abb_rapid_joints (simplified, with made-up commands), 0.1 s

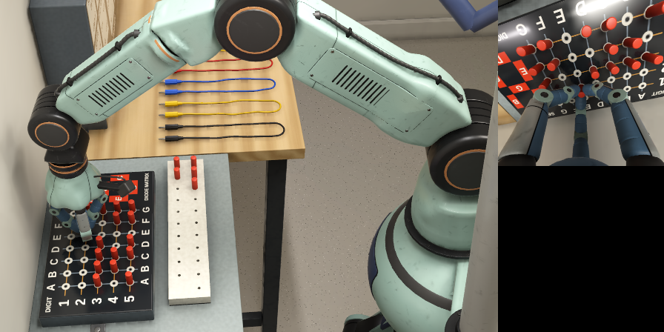R joints -14 43 80 -2 50 -51, 557 148 52, 0 0 -100, 40 92 0, 4, tips 0 -10 145, 10 5 145, -8 4 145. Torso joints 289. Base. Camera 57 838 1036, 20 -67 -72, -96 -29 1
MoveAbsJ [-14.4,43.1,80.3,-2.1,50.0,-51.0], v10, fine, tool0;
g_MoveTo 4.4;
Set_thumb [0.0,-9.8,145.0];
Set_index [9.8,5.5,145.1];
Set_middle [-8.4,4.5,145.0];
Set_torso [288.7];
Set_base [0.0,0.0,0.0];

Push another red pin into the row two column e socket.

MoveAbsJ [-14.4,43.7,80.0,-2.2,50.0,-51.0], v50, fine, tool0;
g_MoveTo 6.9;
Set_thumb [0.0,7.2,135.0];
Set_index [-12.2,-7.5,129.1];
Set_middle [13.6,-7.5,129.0];
